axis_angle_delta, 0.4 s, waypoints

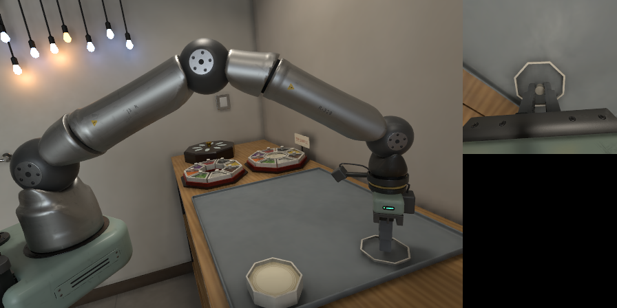R 368 -586 851, 0 0 -100, 99 11 0, 14. Camera -183 -610 1208, 80 54 -26, 53 -84 -12

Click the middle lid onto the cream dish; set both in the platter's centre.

position: -1.4 1.2 3.9; gripper: 0.0
